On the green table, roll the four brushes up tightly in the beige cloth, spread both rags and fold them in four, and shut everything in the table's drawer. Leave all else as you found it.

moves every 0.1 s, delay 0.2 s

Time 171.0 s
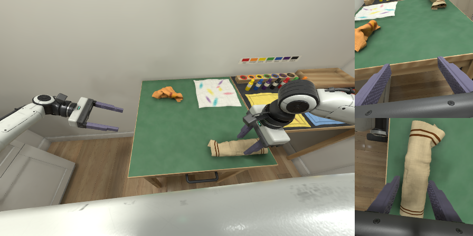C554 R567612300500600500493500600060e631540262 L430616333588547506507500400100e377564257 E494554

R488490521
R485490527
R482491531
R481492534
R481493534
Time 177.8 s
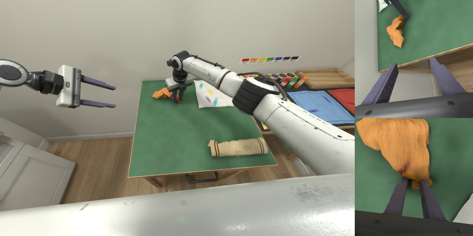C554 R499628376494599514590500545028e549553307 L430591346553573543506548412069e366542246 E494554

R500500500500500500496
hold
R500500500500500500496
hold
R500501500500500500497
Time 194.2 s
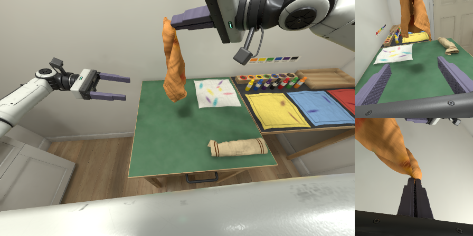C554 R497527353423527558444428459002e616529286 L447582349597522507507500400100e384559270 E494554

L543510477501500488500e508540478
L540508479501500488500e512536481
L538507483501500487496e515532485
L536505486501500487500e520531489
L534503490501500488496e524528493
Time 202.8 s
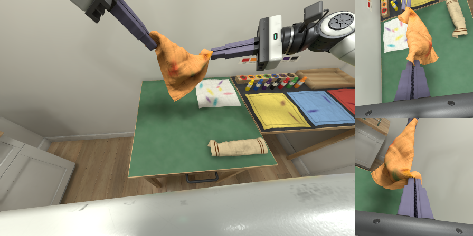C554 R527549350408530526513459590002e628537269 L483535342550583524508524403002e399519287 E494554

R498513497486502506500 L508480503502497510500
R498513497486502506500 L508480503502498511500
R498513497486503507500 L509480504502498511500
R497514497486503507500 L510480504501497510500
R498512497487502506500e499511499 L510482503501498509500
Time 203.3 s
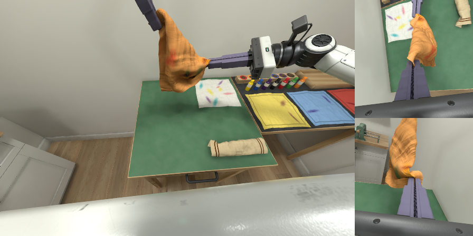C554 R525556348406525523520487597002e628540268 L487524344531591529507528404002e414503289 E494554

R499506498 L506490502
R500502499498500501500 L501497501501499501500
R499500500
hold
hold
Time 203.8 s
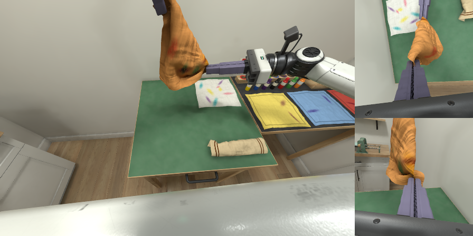C554 R525559347405522522523500597002e628543268 L490519345523593531507530405002e422497289 E494554

hold
hold
R499500500500500500540
R500500500500500500540
R500500500500500500540
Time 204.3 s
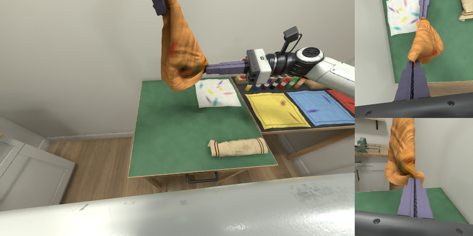C554 R525559347405522522522500597002e628543268 L490519345523593530507530405002e422497289 E494554

R500500500500500500540
hold
hold
hold
hold
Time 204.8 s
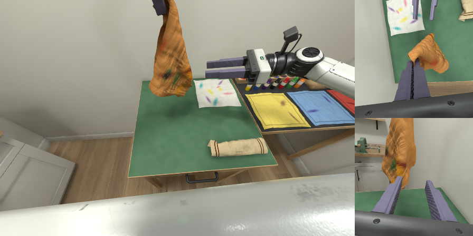C554 R525559347405522522522500597050e628543268 L490519345523593530507530405002e422497289 E494554

hold
hold
R504510500500498501500
R507521501501496503500e496517501
R508525501501495504500e494522502
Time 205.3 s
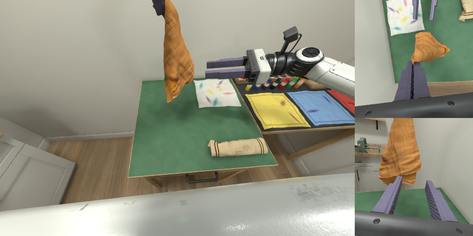C554 R526561347405522521521500598050e628544268 L490519345523592530507530405002e422497289 E494554

R509526500500495503500e493522503
R508525500501495503500e492522503
R508525501501495503500e490522504
R508526501500496503500e489522504
R508524501500496503500e488521504
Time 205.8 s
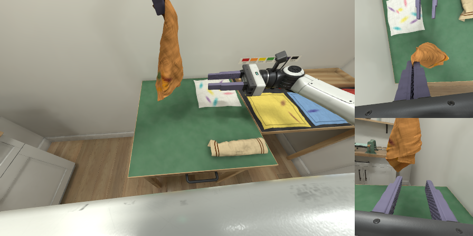C554 R530575348402515512512500599050e623557270 L490519345523592530507530405002e422497289 E494554

R505514500e492514503
R501505500500499500500e498503501
Re500499501
hold
hold
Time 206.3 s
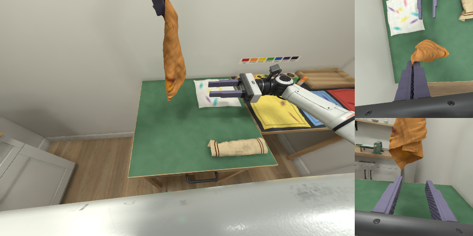C554 R532582348401512507508500600050e620563271 L490519345523593530507530405002e422498289 E494554

hold
hold
hold
hold
hold
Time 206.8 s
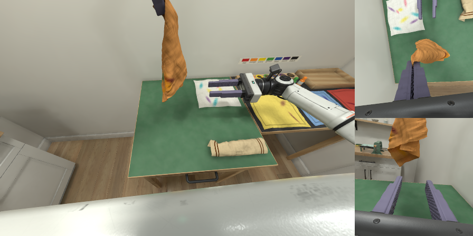C554 R532582348401512508508500600050e620562271 L490519345523593530507530405002e422497289 E494554

hold
hold
hold
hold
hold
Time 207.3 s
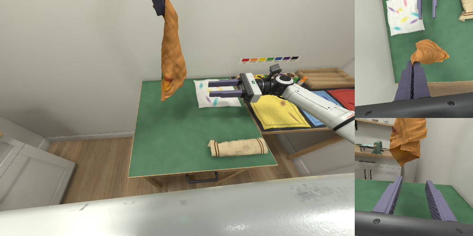C554 R532582348401512508508500600050e620562271 L490519345523593530507530405002e422497289 E494554

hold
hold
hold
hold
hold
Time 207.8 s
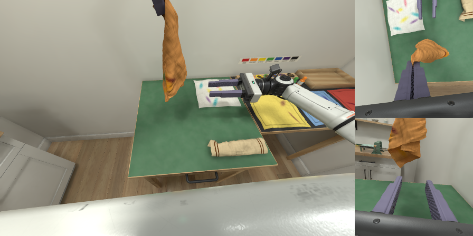C554 R532582348401512508508500600050e620562271 L490519345523593530507530405002e422497289 E494554

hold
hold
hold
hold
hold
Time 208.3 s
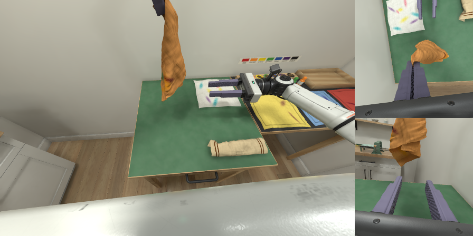C554 R532582348401512508508500600050e620562271 L490519345523593530507530405002e422497289 E494554

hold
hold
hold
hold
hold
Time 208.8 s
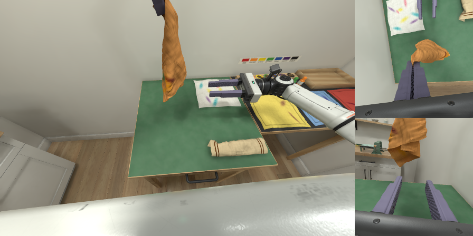C554 R532582348401512508508500600050e620562271 L490519345523593530507530405002e422497289 E494554

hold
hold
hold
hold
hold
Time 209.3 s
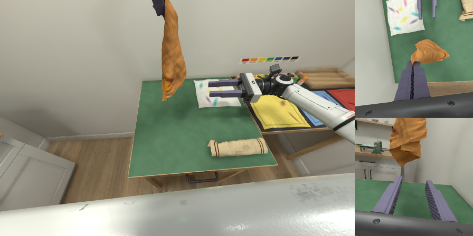C554 R532582348401512508508500600050e620562271 L490519345523593530507530405002e422497289 E494554

R499498499 L500500500502508503500
R499496498500499501500e499503499 L500500500503515505500
R499495497e498505499 L500500500504516505500
R498495497500499501500e498505499 L500500500504516505500
R497495497500498501500e498504500 L500500500504516506500
R498495497e498504500 L500500500504517506500
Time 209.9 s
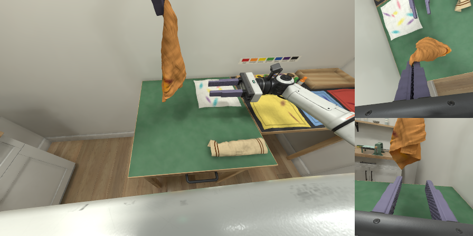C554 R532580347401511507507500600050e620564271 L490519345523593530486534407002e422498289 E494554

R498495497500499501500e499504499 L500500500504517505500
R498495497e499504498 L500500500504516505500
R498495497500499501500e498504500 L500500500504516505500
R498495497500498501500e497504500 L500500500504516505500
R498496497e497505500 L500500500504516506500
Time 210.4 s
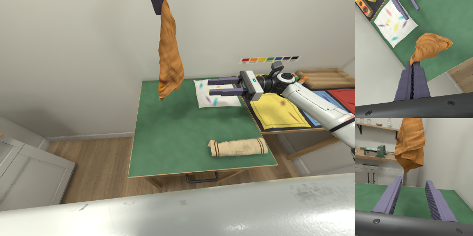C554 R531577345401509504504500600050e619566270 L490519345523593530451538421002e423498290 E494554

R498495497500499501500e498504500 L500500500504516506500
R498494497500499501500e498504500 L501500500504516505500
R498495497500499501500e498504500 L500500500504517505500
R498495497500498501500e497504500 L500500500504517505500
R498495497e497504500 L500500500504516505500
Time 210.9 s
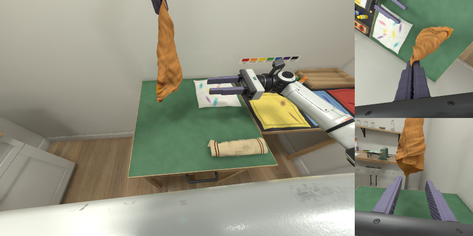C554 R529574343400508502502500600050e618568270 L490519345522593530425536444002e423498290 E494554

R498495497500499501500 L500500500504516505500
R498495497500499501500 L500500500504516505500
R499495497500499501500 L500500500504516505500
R499495497500498501500 L500500500504516506500
R498495497 L500500500504517506500
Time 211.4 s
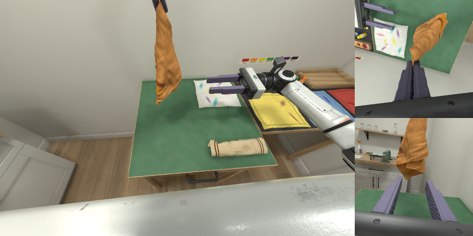C554 R528571342400506499499500600050e617569270 L490519345523593530409531473002e423499290 E494554

R498495497500499501500 L500500500504517505500
R498495497500499501500 L500500500504516505500e498498498
R498495497 L500500500504516505500
R498495497500499501500 L500499500504516505500
R498495497500498501500 L500500500504516505500
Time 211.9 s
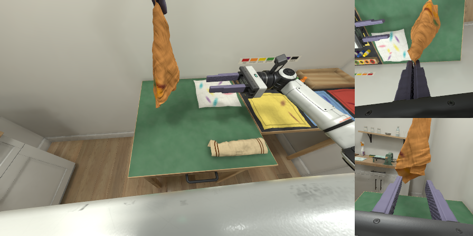C554 R527569340400505497497500600050e617569270 L490519345522593530403523503002e423499290 E494554

R498495497 L500500500504516506500
R498495498500499501500 L500500500504517506500
R499495497500499501500 L500500500504517505500
R498495497500499501500 L500500500504516505500
R498496497500499501500e496506500 L500500500504516505500
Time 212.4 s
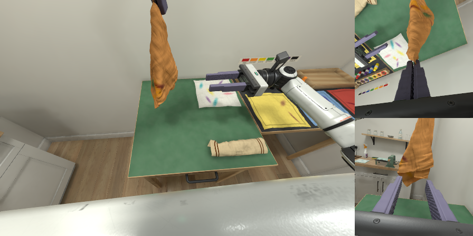C554 R526566338400503494494500600050e616569271 L490519345523593530408510538002e423499290 E494554

R498496497500499501500e495507500 L500500500503515505500
Re497503501 L500500500502509503500
hold
hold
hold
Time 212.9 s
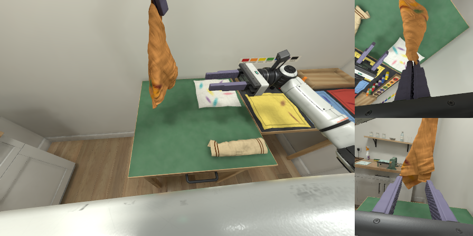C554 R526564337400502493493500600050e615571271 L490519345523593530418502557002e423500290 E494554

hold
hold
hold
hold
hold
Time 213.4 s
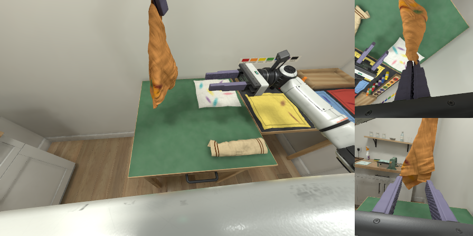C554 R526564337400502493493500600050e615571271 L490519345523593530417502556002e423500290 E494554

L499500502505499498500
L499499504511498495500
L499498505512498493500
L500499505512498493500
L500499505512498493500
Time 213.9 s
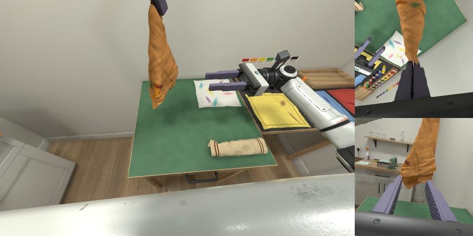C554 R526564337400502493493500600050e615571271 L490519346527586542416500554002e416503290 E494554

L500499505512498493500
L499498505512498493500e480509494
L500499505512498494500
L500499505512498494500
L500499505512498493500
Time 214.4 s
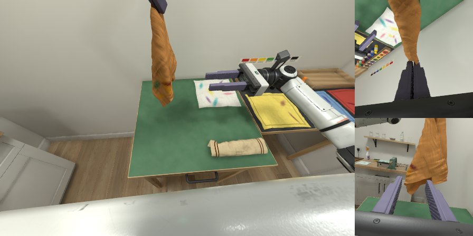C554 R526564337400502493493500600050e615571271 L490518349535570562414499551002e404509287 E494554

L499499505512498493500
L499499505512498494500
L500499505512497494500
L500499505512497493500
L499499505512498493500
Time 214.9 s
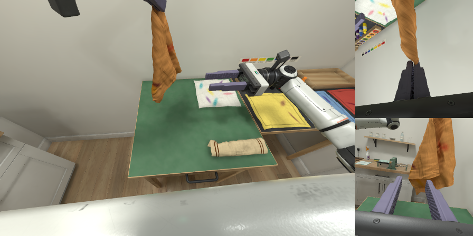C554 R526564337400502493493500600050e615571271 L490518352540548578411498546002e396517285 E494554

L499499505512498494500
L499499505512498494500
L500499505511498494500
L500499503507498496500
hold
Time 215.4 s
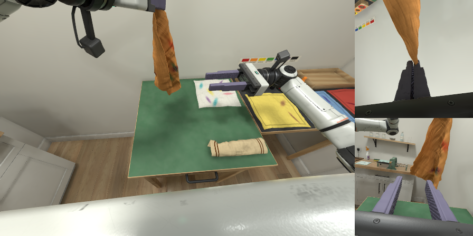C554 R526564337400502493493500600050e615571271 L489517354541524588409500542002e392526283 E494554

hold
hold
hold
hold
hold
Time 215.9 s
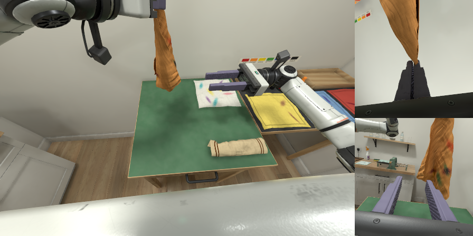C554 R526564337400502493493500600050e615571271 L489517355540522589409500541002e392527283 E494554

hold
hold
hold
hold
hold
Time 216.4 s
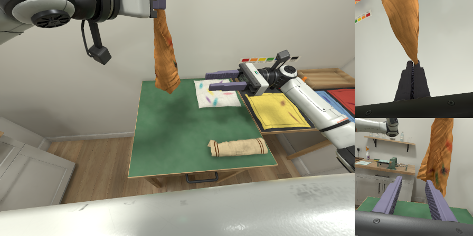C554 R526564337400502493493500600050e615571271 L489517355540522589409500541002e392527283 E494554

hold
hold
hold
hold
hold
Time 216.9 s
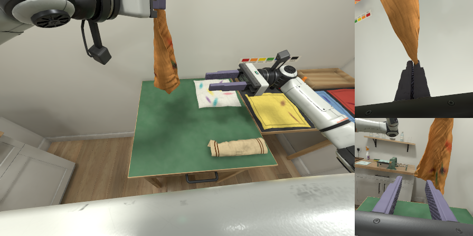C554 R526564337400502493493500600050e615571271 L489517355540522589409500541002e392527283 E494554

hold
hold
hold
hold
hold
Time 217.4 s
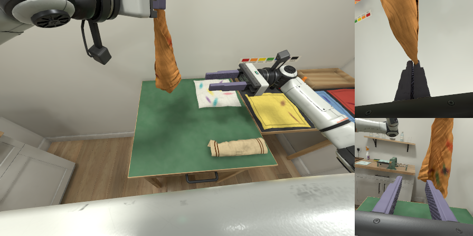C554 R526564337400502493493500600050e615571271 L489517355540522589409500541002e392527283 E494554

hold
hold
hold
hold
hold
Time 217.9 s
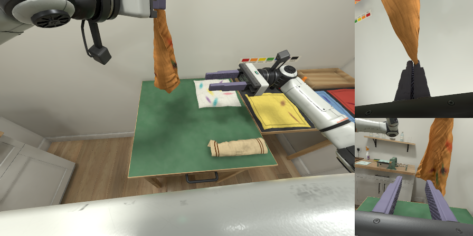C554 R526564337400502493493500600050e615571271 L489517355540522589409500541002e392527283 E494554

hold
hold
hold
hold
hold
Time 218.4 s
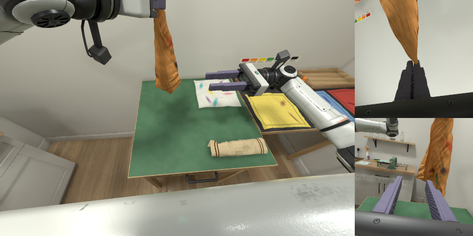C554 R526564337400502493493500600050e615571271 L489517355540522589409500541002e392527283 E494554

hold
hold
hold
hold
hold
